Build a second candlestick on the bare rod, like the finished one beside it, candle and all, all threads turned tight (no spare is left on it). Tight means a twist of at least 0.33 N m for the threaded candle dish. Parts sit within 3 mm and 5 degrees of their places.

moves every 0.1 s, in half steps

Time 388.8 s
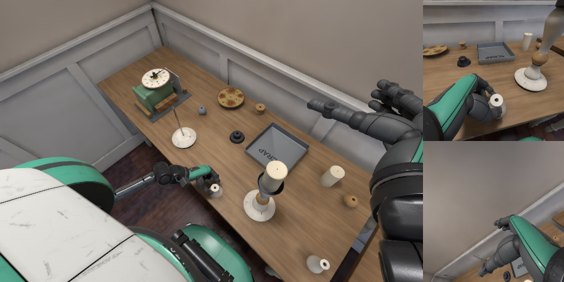C558 R548552300469524592595511530096t515488623i521606624m504606625r487607622l472604602e568612218 L488684314544582463435500424014t515474625i516434626m506457574r490460566l478462560e377637273

Lt499500500i500501500
Lt500492498i501508498m500500499r500500499l501499499
Lt501483495i502517494m500500497r500500497l501499498
Lt502477492i503522491l501500497
Li503521492m500500497r500500497l501500497
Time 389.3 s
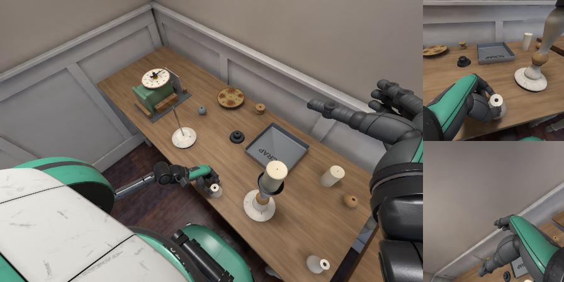C558 R548552300469524592595511530096t515488623i521606624m504606625r487607622l472604602e568612218 L488684314544582463435500424010t515472624i515436625m506456572r490460564l479461557e377637273

Lt503477492i504521492m500500497r500500497
Lm500500497r500500497l500500498
Lt502478493m500500497r500500497l500500498
L500494500
L500472500m500500497r500499497l500499498
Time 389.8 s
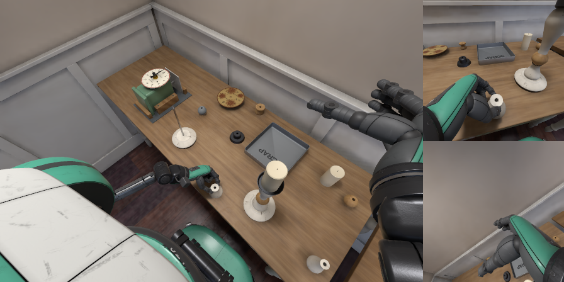C558 R548552300469524592595511530096t515488623i521606624m504606625r487607622l472604602e568612218 L488683314544582463435499424010t514471624i517436625m506456567r490460560l479461554e377637273

L498450505502498499500
L497436527502494499500t504478492m500500497l500499498
L493434550500488500500r499499498
L488430573500484500500e512508525
L482426588500482500500t504478493m500499499r500499499l500499499e514508533
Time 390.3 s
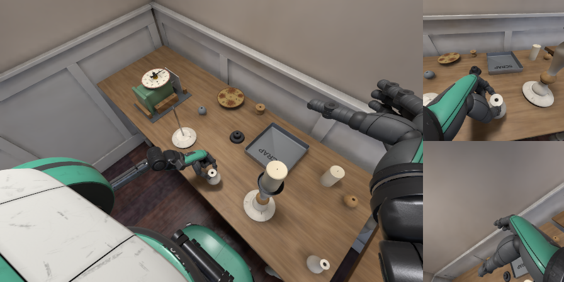C558 R548552300469524592595511530096t515488623i521606624m504606625r487607622l472604602e568612218 L486666325547582467443500418010t515471624i517436625m506456564r490459557l478459551e377637275

L478420592500480500500e514504542
L476416589500480500500m500499499r500498499
L473416584500480500500
L469414581501480502500
L463412578501480502500
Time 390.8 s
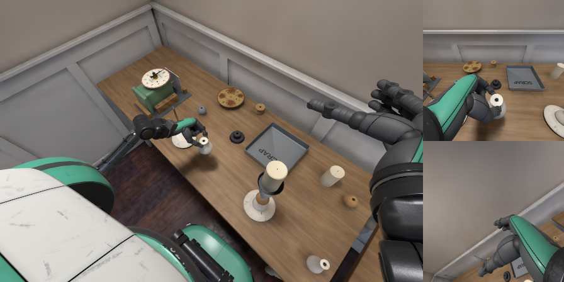C558 R548552300469524592595511530096t515488623i521606624m504606625r487607622l472604602e568612218 L479645348552582476458500409011t516471624i517436625m506455563r490457556l478458551e380637287

L460412577500478500500
L455414575500478500500
L449416574500478500500
L441420571500478500500
L434428571500474500500
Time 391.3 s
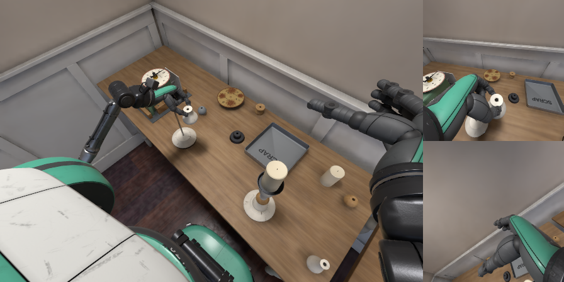C558 R548552300469524592595511530096t515488623i521606624m504606625r487607622l472604602e568612218 L466623367556582486477500403011t516471624i517436625m506455563r490457556l478458551e381632300

L422440570500470500500
L414458568500468500500
L412486560501468502500
L417510548501470502500t504477493
L436522533500476500500
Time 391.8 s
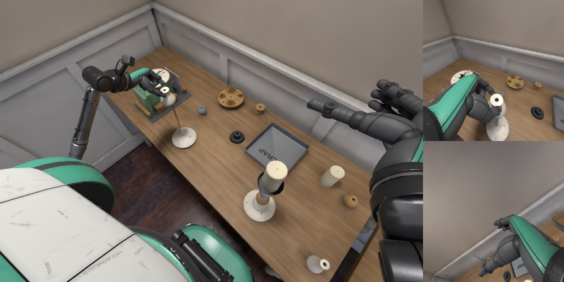C558 R548552300469524592595511530096t515488623i521606624m504606625r487607622l472604602e568612218 L445618383558582502503500400011t516471624i517436625m506455563r490457556l478458551e380630302

L458524519500484500500
L480514509501490502500
hold
L500500500
hold
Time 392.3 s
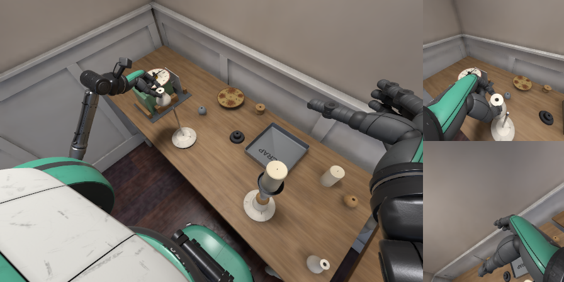C558 R548552300469524592595511530096t515488623i521606624m504606625r487607622l472604602e568612218 L441621385557582505509500400011t517471624i517436625m506455563r490457556l478458551e380632299

L503500498
L524502489
L541506479502500499500
L541510479503500498500
L531512485
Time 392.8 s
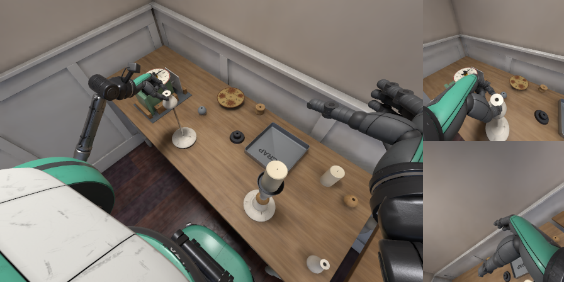C558 R548552300469524592595511530096t515488623i521606624m504606625r487607622l472604602e568612218 L447622382557582506509501400011t517471624i517436625m506455563r490457556l478458551e381633298

L516510491
hold
L500500500
hold
hold
hold
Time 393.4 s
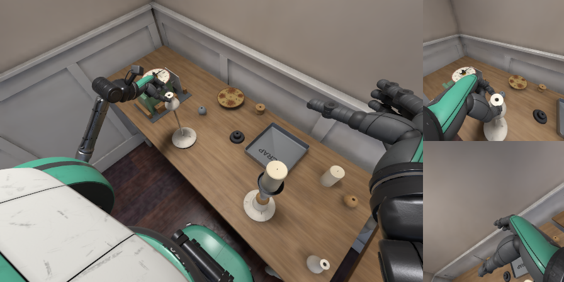C558 R548552300469524592595511530096t515488623i521606624m504606625r487607622l472604602e568612218 L449623381558581506509501400011t517471624i517436625m506455563r490457556l478458551e381634297

L500500500
L500504500
L500506500
L500506500
L500504500
L499504498
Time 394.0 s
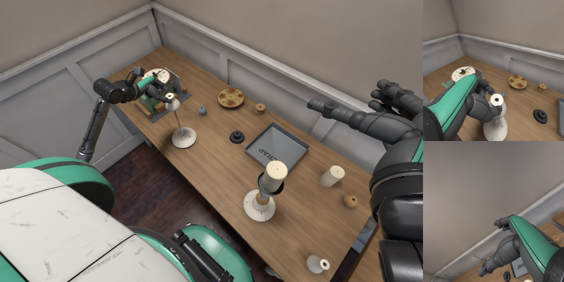C558 R548552300469524592595511530096t515488623i521606624m504606625r487607622l472604602e568612218 L450624381558581506509501400011t517471624i517436625m506455563r490457556l478458551e381634297

L499504498
L500504500
L500506500t501477492i502521493
L500508500
L500508500
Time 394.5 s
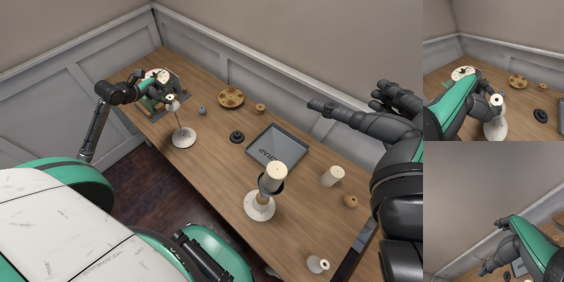C558 R548552300469524592595511530096t515488623i521606624m504606625r487607622l472604602e568612218 L450626381558581506509501400011t517471624i516436625m506455563r490457556l478458551e381635296

L500508500
L500506500
L500504500
hold
hold
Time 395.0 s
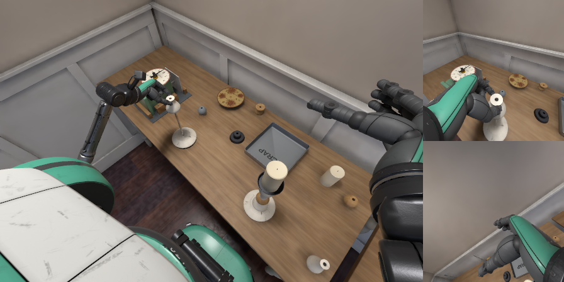C558 R548552300469524592595511530096t515488623i521606624m504606625r487607622l472604602e568612218 L450628381558581506509501400010t517470624i516435626m506455563r490457556l478458551e381635295

hold
L499526498
L499556498t501479493i504522492
L499578498501500497500
L500582500e500514454
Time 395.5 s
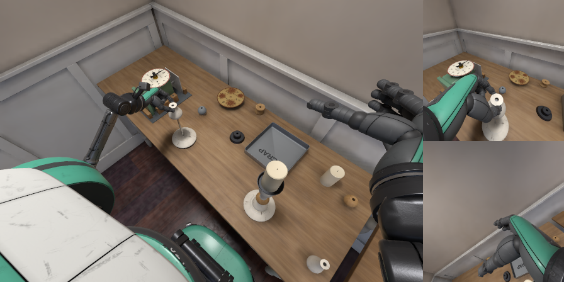C558 R548552300469524592595511530096t515488623i521606624m504606625r487607622l472604602e568612218 L449637381558581506509501400011t516471624i518435626m506455563r490457556l478458551e382638289

L500586500502500499500
L502586499
L503586501
L503586501502500499500
L502584499
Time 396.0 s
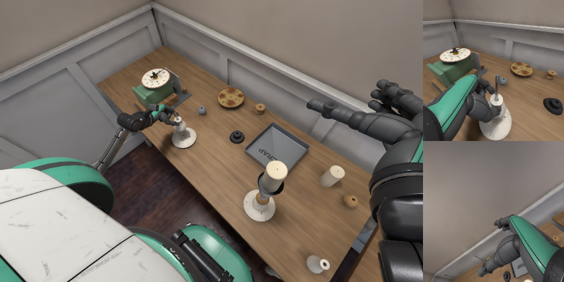C558 R548551300469524592595510530096t515488623i521606624m504606625r487607622l472604602e568612218 L449661381559581507509502400010t516470624i519435626m506455563r490457556l478458551e383640280

L502582499
L503572501
L503558501t504479493i500523491
L502538499
L502524499
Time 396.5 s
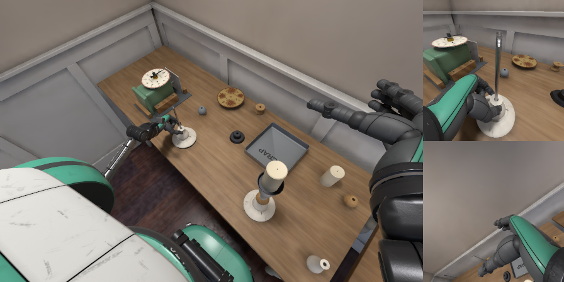C558 R548552300469524592595511530096t515488623i521606624m504606625r487607622l472604602e568612218 L449676381559581507509503400010t517471624i515436625m506455563r490457556l478458551e386642276

L500512500
L500508500500500500500
hold
hold
Lt500478492i504521492
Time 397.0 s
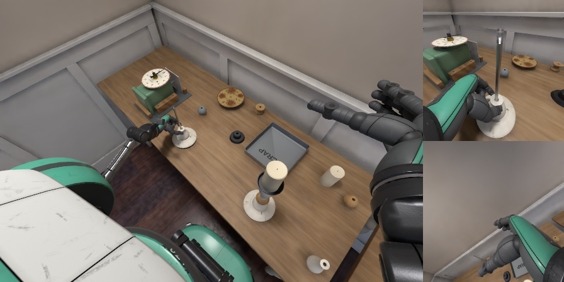C558 R548552299469524592595511530096t515488623i521606624m504606625r487607622l472604602e568612218 L450676381559580508509504400011t518471624i515437625m506455563r490457556l478458551e386642276

Rr500499500
Ri501500500m501500500r500480501l501492504 L499506498
Ri502500500m502500500r501448487l503463506
Ri502500500r502438457l507439486
Rr502460448l506448460
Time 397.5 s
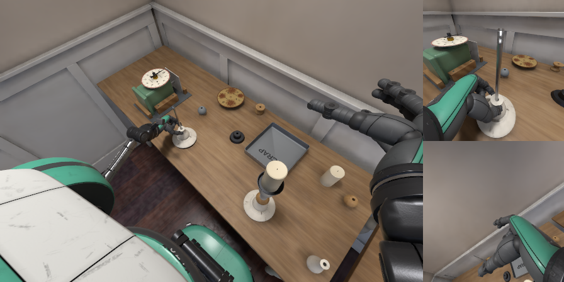C558 R548552299469524592595511530096t515488623i523605624m506606625r489544592l477550599e568612218 L449676381559580508509503400011t518471624i516436625m506455563r490457556l478458551e386642276

Rr502488463l504475456
Rr501499488l500497472
Rr500500498l500500492 Lt498478492
R505502504t500502501i500494501m500497500r500500497l500501496 L500504500t499483495i502516495
R522512515493504499500t500508501i500489501m500492500 L500502500t499494499i500506499
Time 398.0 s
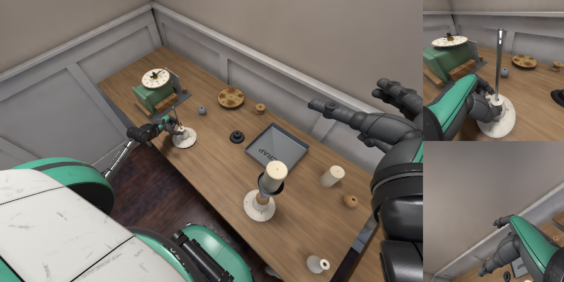C558 R548552300469524592595511530096t515489623i523601625m506604625r490540568l478539561e568612218 L450676381559580508509503400011t518472624i517436625m506455563r490457556l478458551e386642276

R543528529486510499500t500511501m500488500 L501498502t500501500i500499500
R564550538479516500500t500507501i501495500m500489500 L501498502t500501500i500499500
R575568536475518500500t500505500i501497500m500495500 Lt500501500i500498500
R574584525472520499500t500504500i500498500 L500498500t500502500i500498500
R566592511473520497500t500512501i499494501m500496500r500501498l501500498 Lt500506500i500495500m500501502r500501501l500501501
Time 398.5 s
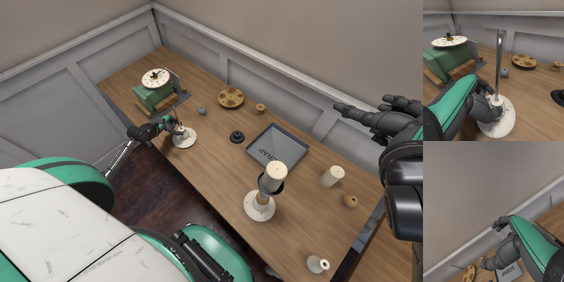C558 R566569307482543588598515513076t515501625i524592625m506593625r490540566l478539560e569613215 L450676381559580508509503400016t518475624i516433625m506455563r490457556l478458551e386642276

R557600500474518498500t500501500i500499500m501500500r500500499l501500500 Lt499511500i500489500m500501506r500501502
R550604491474518498500m501500500e497518454 L497494499t498514500i499485500m500502507r500502506l501502505
R544608485477518499500m500501500r500500501l500500501e497516449 L483476498t498512500i499488500m500501507r500501504l501501504
R540608478477518499500 L468456495i499493500m500500505
R538608474477516499500 L457442492t499503500m500499504r500502503l500500502
